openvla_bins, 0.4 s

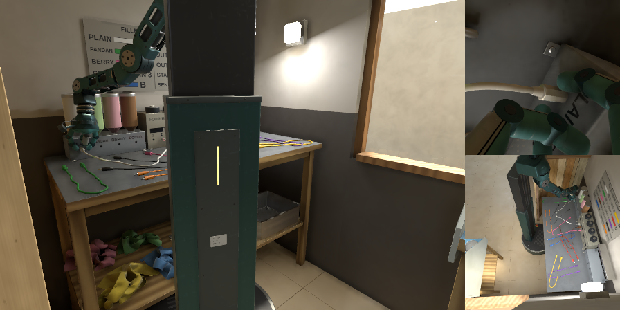R -600 -24 1059, -34 81 47, -51 -58 63, 35, tips 0 29 107, 21 12 152, -21 12 152. Base. Camera 298, 1 -97 -25

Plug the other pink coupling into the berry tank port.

141 115 119 153 122 122 60 128 128 128 128 128 128 128 128 128 128 128 128
